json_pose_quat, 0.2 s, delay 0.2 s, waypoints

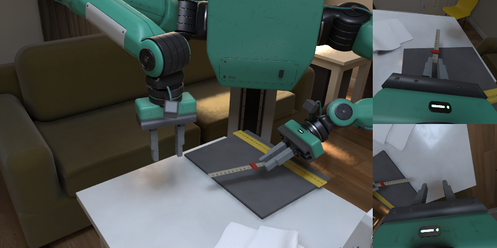R 597 -180 145, 0 -1 -100, 50 -87 0, 40. L 472 35 59, 44 -76 -47, -87 -50 -1, 13. Camera 1181 -32 543, -86 -16 -48, -18 98 0
{"right": {"position": [0.597, -0.180, 0.145], "rotation": [0.003, 0.967, 0.256, -0.001], "gripper": 0.040}, "left": {"position": [0.472, 0.035, 0.059], "rotation": [0.256, 0.741, -0.431, 0.448], "gripper": 0.013}}

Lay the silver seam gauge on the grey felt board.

{"right": {"rotation": [0.002, 0.964, 0.264, 0.000]}, "left": {"position": [0.442, 0.091, 0.049], "rotation": [0.231, 0.765, -0.444, 0.405], "gripper": 0.010}}
